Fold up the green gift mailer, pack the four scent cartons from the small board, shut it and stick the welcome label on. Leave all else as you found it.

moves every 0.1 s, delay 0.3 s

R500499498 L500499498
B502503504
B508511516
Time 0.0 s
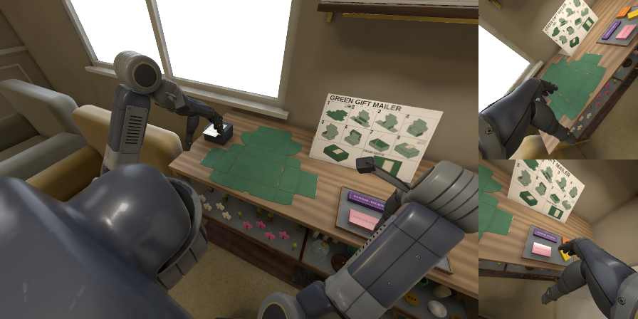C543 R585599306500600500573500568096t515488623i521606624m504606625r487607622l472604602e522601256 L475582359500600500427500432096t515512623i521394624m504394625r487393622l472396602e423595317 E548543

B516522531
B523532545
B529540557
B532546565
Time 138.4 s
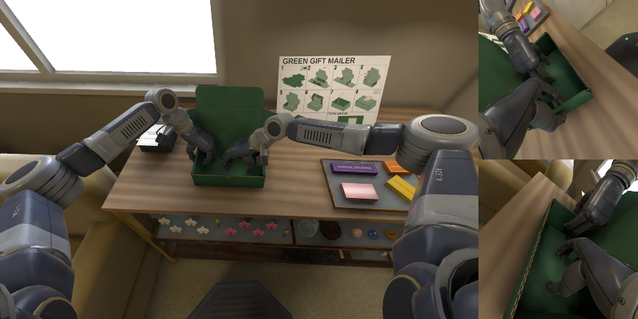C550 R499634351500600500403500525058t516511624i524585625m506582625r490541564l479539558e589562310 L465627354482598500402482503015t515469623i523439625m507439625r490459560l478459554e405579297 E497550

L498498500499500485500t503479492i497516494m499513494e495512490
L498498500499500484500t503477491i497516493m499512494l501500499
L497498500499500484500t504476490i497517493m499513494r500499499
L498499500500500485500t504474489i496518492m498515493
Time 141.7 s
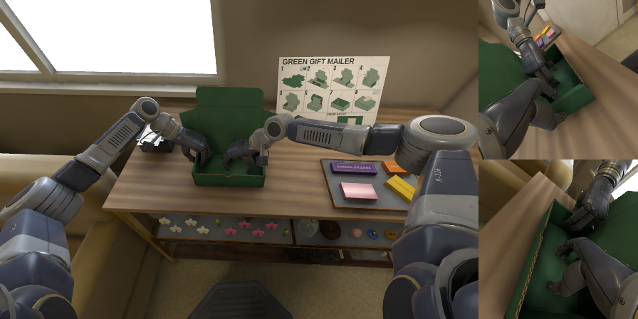C550 R499635352500600501403500525057t515511624i524585625m506582625r490541564l479539558e589562311 L465629355507600501400507504005t516468623i524448625m506448623r490457555l478458551e402588292 E497550

L496525499t500495499r500501504l501501501
Ll501501502
Lt499495499m500499500r500501506
Li500499500l501501502
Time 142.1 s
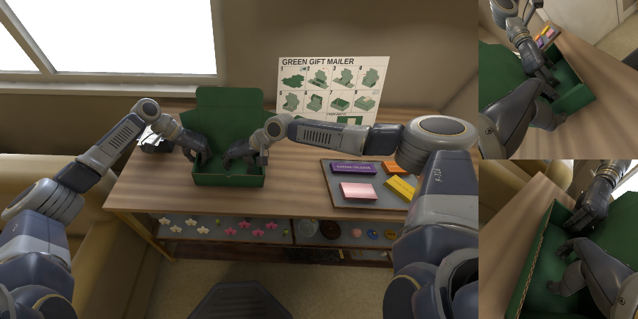C550 R499635352500600501403500525057t515512624i524585625m505583625r490541564l479539558e588562311 L465629356507600503400507504008t516471624i523449625m506447624r490457553l478458551e402588292 E497550

Lm500499501r499499505
L497518498495499501500t499496500i500497501m500498501r500501507
L499509498495499502500t499499500i500492501m500493501r500501506l501501502
L502501498495500502500t499503500i500487500m500489500r500502510l500501505
L504492499496500502500i500488500m500489501r500502508
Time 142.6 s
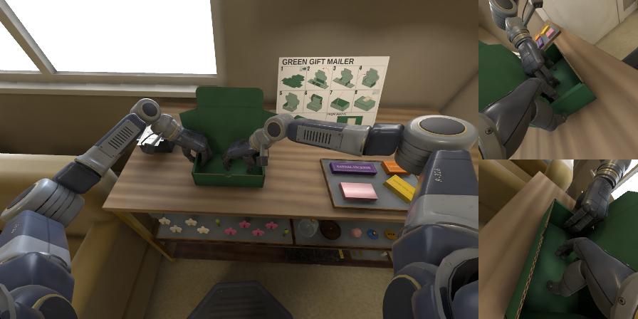C550 R499635352500600501403500525057t515512624i524585625m505583625r490541564l479539558e589562311 L465629356507600504400507505009t516471624i523448625m506446624r490458553l479460553e402588292 E497550

L504491499t500503500r500501506l500500503e501491505
Lt500502500m500497500r500500503l500500502
L501499499
Lr500500502
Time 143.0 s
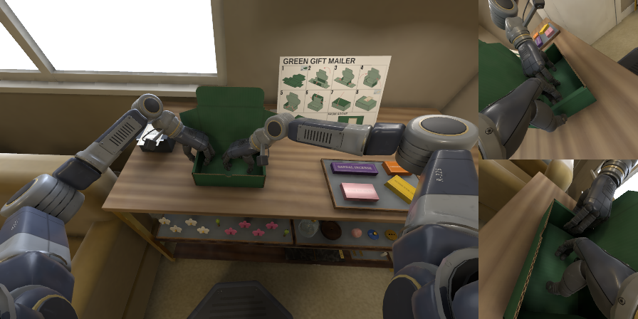C550 R499634352500600500403500525057t515510624i524583625m506581625r490541564l479539558e589562310 L466627354504600501400504504022t515473624i523436625m506435625r490460562l478461558e403586292 E497550

Lt501499500r500500502l501500500
hold
R504509497 L500498500t501504500i500495500m500495500
R505493496 L498489500500499500500
R505475495 L496480500500499499500
R503460495t500498500i500501500r500500502l500500501e508478495 L495476499500499499500t500501500e499496501
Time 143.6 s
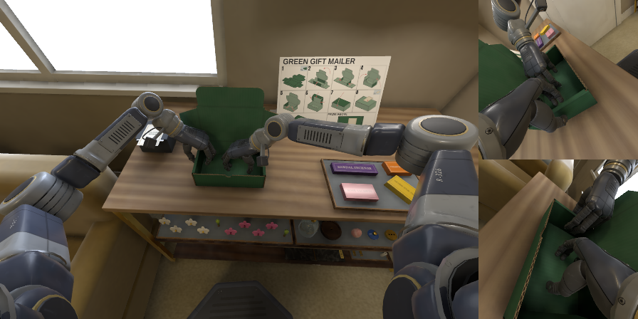C550 R499635351500600500403500525057t516510624i524583625m506582625r490541564l479539558e589562310 L466626354504600500400504504028t515475625i523433626m506432625r490460566l479461559e403585292 E497550

R503456493e506474495 L495475497500498499500e495490500
R504457493l500500501e506477494 L495477496500497498500e493487500
R507461492499502501500e508480492 L494478494500495498500
R515469487499505502500 L493481485499491498500
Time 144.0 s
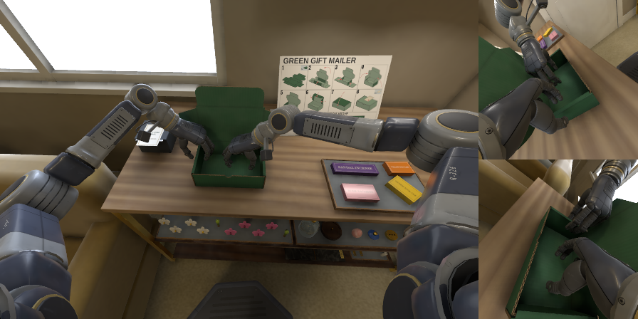C550 R501625349500600500403500524058t515511625i524583625m506584625r490541565l479539559e592556307 L465619353505600500400505502036t516479624i524428626m506428625r490460566l479461559e401583291 E497550

R523476479499509503500 L491482474498485497500
R532483471499512504500e536493465 L489484463498479497500
R537486466499514505500e541504456 L488485457497476497500
R539488465498516506500e541512449 L488486455497475496500
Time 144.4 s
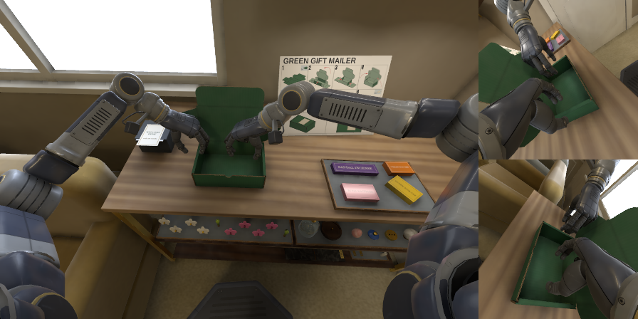C550 R505608345498600500404499528060t515509625i524584625m506584625r490541566l479539559e598546302 L462609350507600500400507494036t516479625i524428626m506428625r490460566l479461559e396580287 E497550

R539488466498516506500 L488486455497474496500
R538488466498515505500 L488486455497474496500
R538488466498515505500 L487485455496474496500e486501449
R539488465498515505500 L487485455496475496500e489498448
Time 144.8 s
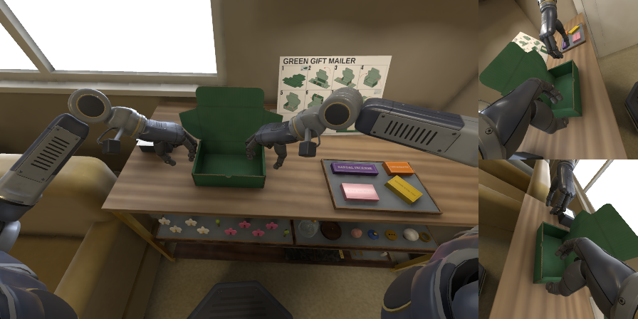C550 R520601332491600499412492547060t515509625i524584625m506584625r490541566l479539559e615546283 L457602333513599500409512460036t516479625i524428626m506428625r490460566l479461559e384584268 E497550

R534490469498513505500 L489488461497478497500
R519495483498507502500 L495494478498487499500
R505499496499502500500 L499499494
R500501502499500500500
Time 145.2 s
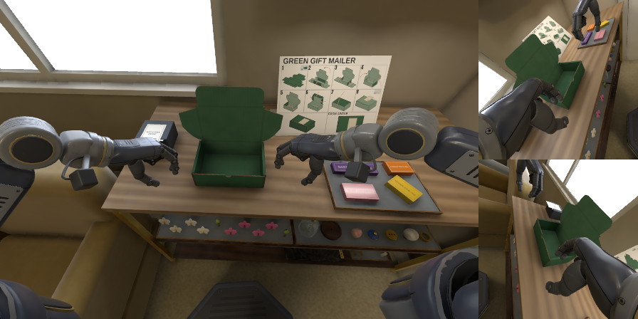C550 R536596318482598501427486567060t515509624i524584625m506584625r490541566l479539560e626547252 L452596314518598502432514428036t516479625i524428626m506428625r490460566l479461559e378586245 E497550

hold
hold
L500499497
hold
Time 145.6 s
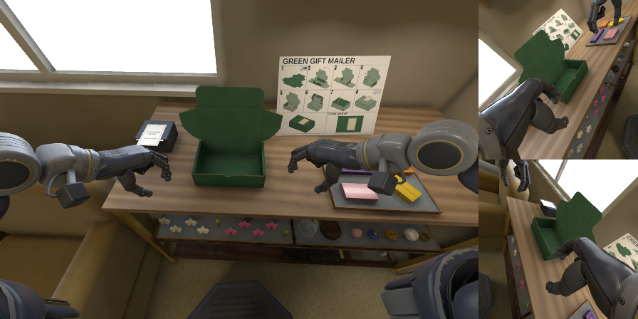C550 R541594314480598501432486572060t515509624i524584625m506584625r490541566l479539560e627549243 L451594309519598503442514420036t516479625i524428626m506428625r490460566l479461559e377585239 E497550

R501499499
hold
hold
hold
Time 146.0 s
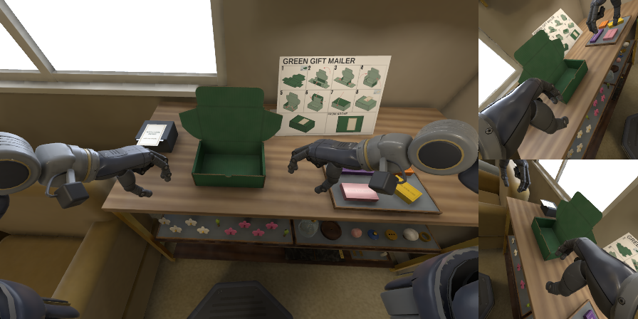C550 R541594314480598500432486572060t515509624i524584625m506584625r490541566l479539560e627549243 L451594309519598503441514420036t516479625i524428626m506428625r490460566l479461559e377585239 E497550

R500497499e500494500 L500497499e500497500
R500490499e500487500 L500490499e500491500
R500483499e500481500 L500483499e500483500
R500477499e500479500 L500477499e499478501
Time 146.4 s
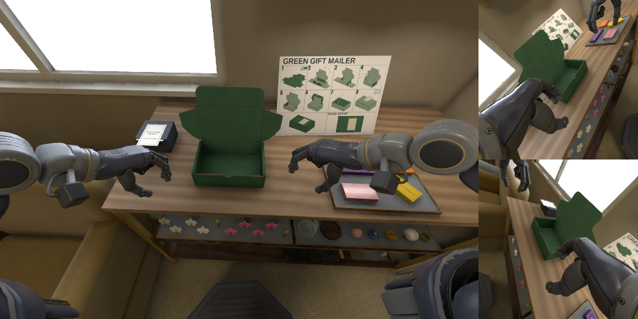C550 R541594314480598500432486572060t515509624i524584625m506584625r490541566l479539560e627549243 L451594309519598503441513420036t516479625i524428626m506428625r490460566l479461559e377585239 E497550

R500474499e500479500 L500474499e499476503
R500475499e500479500 L500475499e499478502
R500479499e500480501 L500479499e500480500
R500480499e500480501 L500480499e500480499
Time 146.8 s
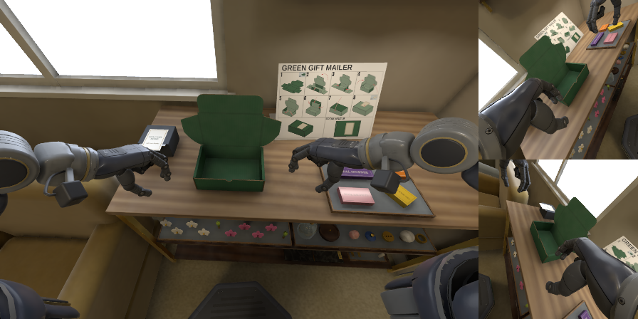C550 R541593314480598501432486572060t515509624i524584625m506584625r490541566l479539560e627549242 L451593309519598503441513420036t516479625i524428626m506428625r490460566l479461559e377586239 E497550

R500480499e500480500 L500480499e500480500
R500481499e500481500 L500481499e500482500
R500487499e500483501 L500487499e502485497
R500494499
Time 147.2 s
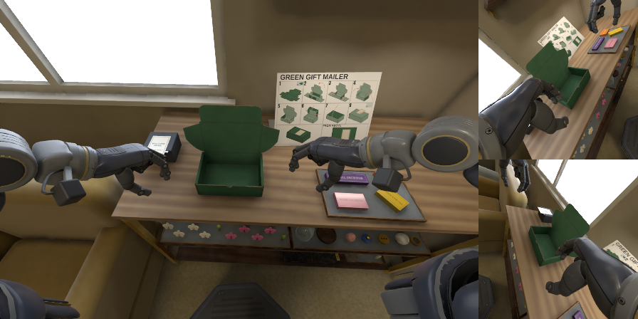C550 R541593314480598500432486572060t515509624i524584625m506584625r490541566l479539560e627549242 L451593309519598502441513420036t516479625i524428626m506428625r490460566l479461559e377585239 E497550

L500499499
hold
R500499499
hold
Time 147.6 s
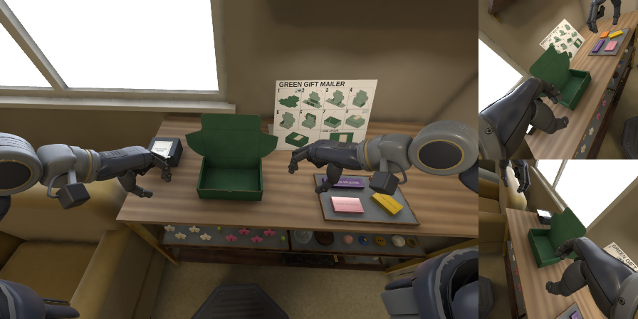C550 R541595314480598500432486572060t515509624i524584625m506584625r490541566l479539560e627548243 L451595309519598502441513420036t516479625i524428626m506428625r490460566l479461559e377586239 E497550

R504502502500501500500t500495500i500505500m501505500
R521509516497506501500t500494500i500506500m501506500
R537517529495512501500m500505500e501508500
R544522532495515501500e501507499
R546523530495516500500e501506500
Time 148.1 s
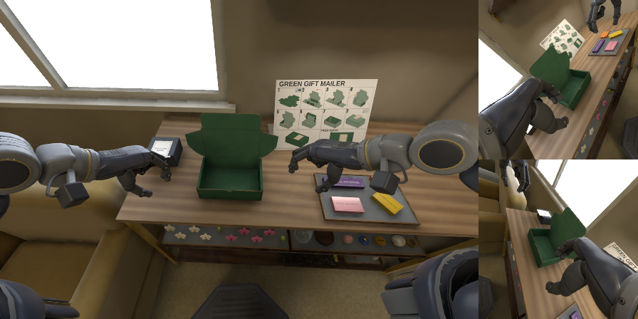C550 R542595314480598500432486572062t515508625i524586625m506585625r490541566l479539560e627549242 L450594309519598503441513420036t516479625i524428626m506428625r490460566l479461559e377585239 E497550

R547524525495518499500e500503500
R547526520496520498500e499497499
R548528515496523497500e499492497
R549528511497526496500e499490496
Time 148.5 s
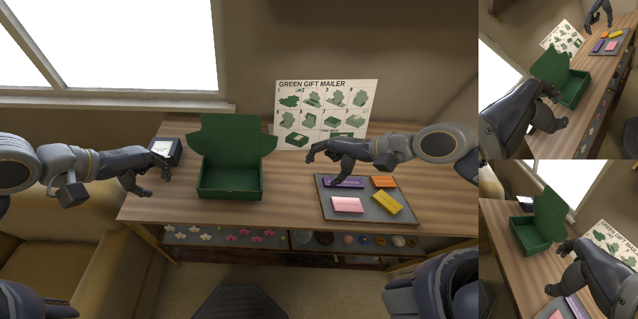C550 R559604327478598497448491585071t515504625i524590625m506590625r490541566l479539560e627553242 L450595309519598502441513420036t516479625i524428626m506428625r490460566l479461559e377586238 E497550

R549528505497528496500e498487497
R548528500498529496500e498485497
R547527496498529495500
R546525493498530494500
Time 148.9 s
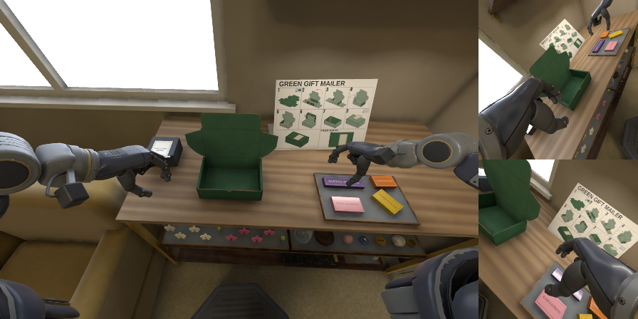C550 R580616335481598497480499598071t515504625i524590625m506590625r490541566l479539560e627551241 L450594309519598503441513420036t516479625i524428626m506428625r490460566l479461559e377585239 E497550

R547523491499532494500
R547522489499534494500
R548520489498535494500e502526499
R548517491498534494500e502522506
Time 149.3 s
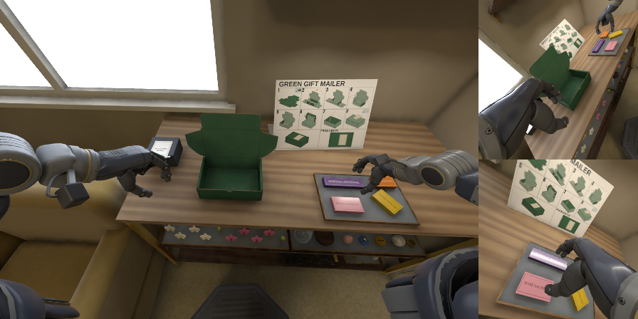C550 R602629334487599500524503597071t515504625i524590625m506590625r490541566l479539560e626547240 L450595309519598503441513420036t516479625i524428626m506428625r490460566l479461559e377586239 E497550

R545513494497532494500e501516514
R539509496497528495500e501511516
R522504498499516497500
R506500499500505499500
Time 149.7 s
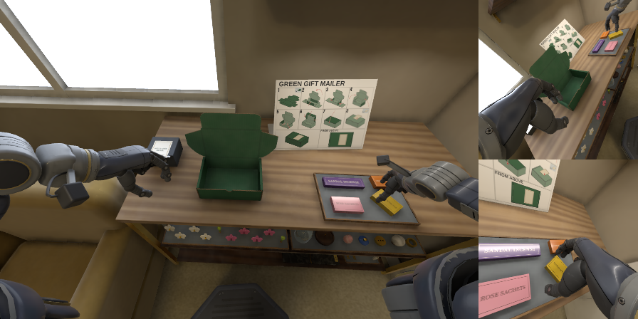C550 R623638331495600502568502573071t515504625i524590625m506590625r490541566l479539560e627557239 L450594309519598503441513420036t516479625i524428626m506428625r490460566l479461559e377586239 E497550

R500498499
hold
hold
R499499500
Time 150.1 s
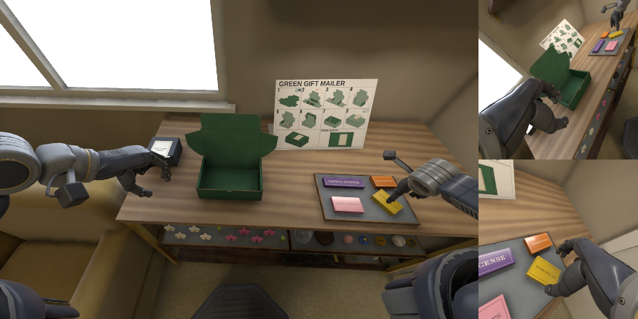C550 R634641329500600500585500553071t515504625i524590625m506590625r490541566l479539560e627560242 L450594309519598502441513420036t516479625i524428626m506428625r490460566l479461559e377585238 E497550

R499499501
R498499501
hold
hold
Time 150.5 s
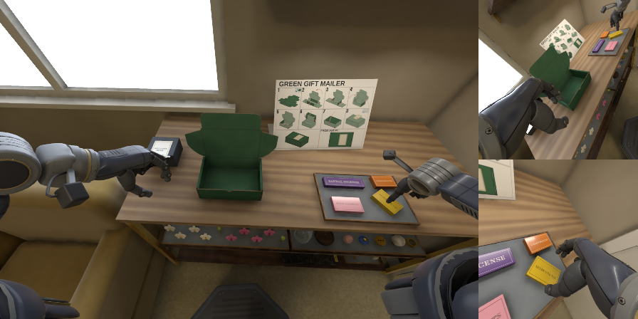C550 R634640329500600500585500553071t515504625i524590625m506590625r490541566l479539560e627560243 L450594309519598503441513420036t516479625i524428626m506428625r490460566l479461559e377585239 E497550

R500501499
R499511498500501500500
R498521497500502500500
R498523498500502500500
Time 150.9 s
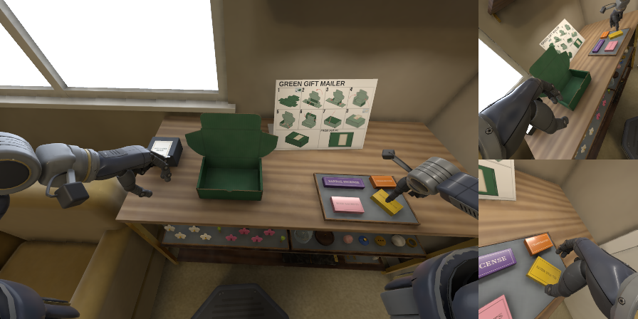C550 R634640330500600500585500553071t515504625i524590625m506590625r490541566l479539560e627561243 L450594309519598503441513420036t516479625i524428626m506428625r490460566l479461559e377585239 E497550

R500520499e499511505
R500517499
R500515499
R499509499
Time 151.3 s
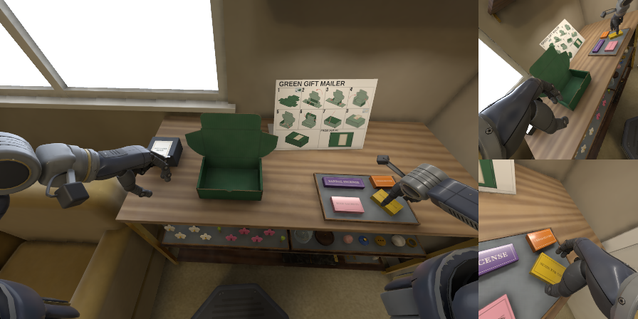C550 R633648329500600500586500551071t515504625i524590625m506590625r490541566l479539560e627566244 L450594309519598503441513420036t516479625i524428626m506428625r490460566l479461559e377585239 E497550

hold
hold
hold
hold
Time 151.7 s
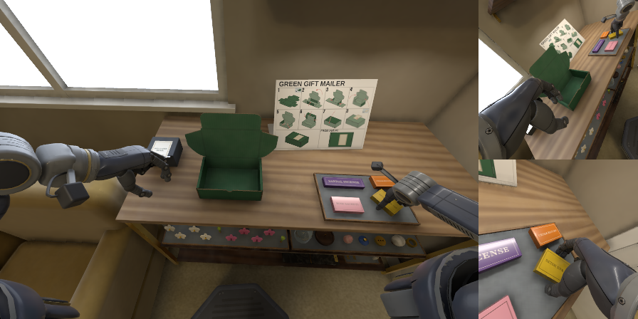C550 R633654329500600500586500551071t515504625i524590625m506590625r490541566l479539560e626570245 L450594309519598503441513420036t516479625i524428626m506428625r490460566l479461559e377586238 E497550

R500499498
hold
hold
R500499499
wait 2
Rt500505500i500493500m500495500
hold
Rt500505500i500494500m500495500
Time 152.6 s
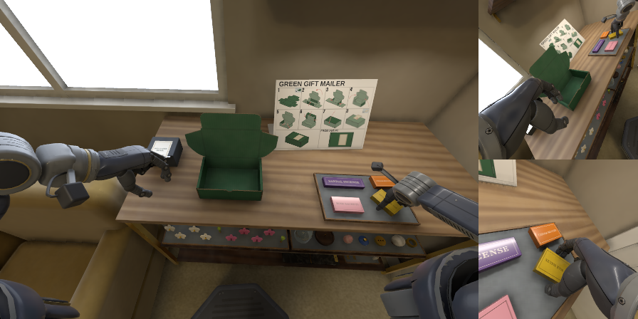C550 R633654329500600500586500551071t515504625i524590625m506590625r490541566l479539560e626570245 L450594309519598503441513420036t516479625i524428626m506428625r490460566l479461559e377586239 E497550

Rt500504500i500494500m500495500
Rt500504500i500494500m500495500
Rt500504500i500495500m500495500
Rt499504500i500495500m500495500
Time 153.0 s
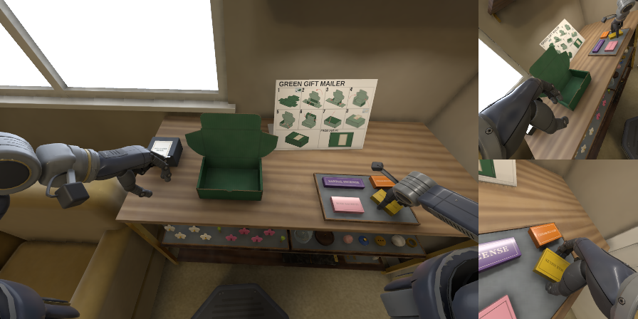C550 R633654329500600500586500551060t515509625i524583625m506585625r490541566l479539560e626570245 L450594309519598503441513420036t516479625i524428626m506428625r490460566l479461559e377586239 E497550

Rt500499500i500501500m500495500
Rt500501500i499500500m500499500
Rt501508499i499497500m500498499r500500499l500500499
Rt501516498i499493499m500495498r500500497l500500497
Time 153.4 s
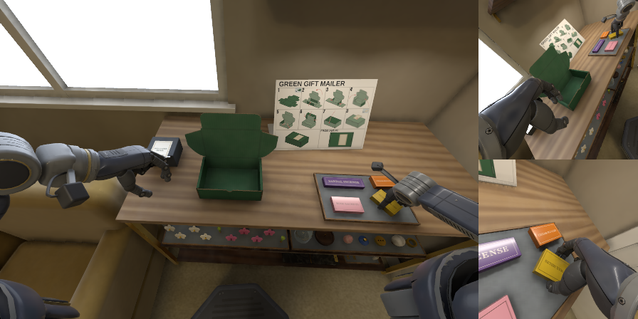C550 R633654329500600500586500551053t515511625i524578625m506579626r490541566l479539560e626570245 L450594309519598503441513420036t516479625i524428626m506428625r490460566l479461559e377586239 E497550

Rt501519498i500491499m500492498l501500497
Rr500500497
Rt501518498i499490499m500490498r500500497l501501498
Rl501501498
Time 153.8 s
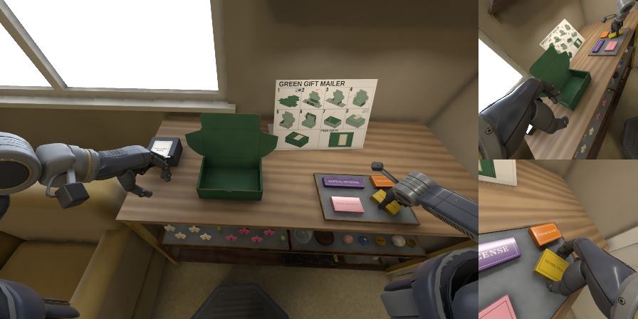C550 R633654329500600500586500551051t516513624i523578625m506579625r490541564l478539558e626570245 L450594309519598503441513420036t516479625i524428626m506428625r490460566l479461559e377586239 E497550

Rr500500497l500500498
R499491499l500500498
R499476499r500501497l500500498
R493469500500499500500e502480499
R482473502500498500500r500501498l500501498e502481502
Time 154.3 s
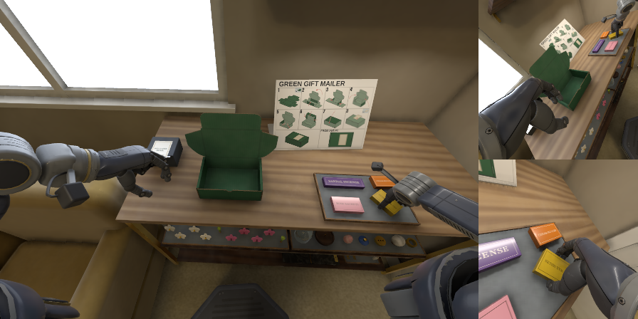C550 R633654329500600500586500551050t516513624i523578625m506578625r490541560l479540555e626570245 L450594309519598503441513420036t516479625i524428626m506428625r490460566l479461559e377586239 E497550

R468480505500495500500e501489507
R455487506500493500500m500491498r499501498e500496513
R447490507500492500500e499499520
R446491508500491500500e498501524
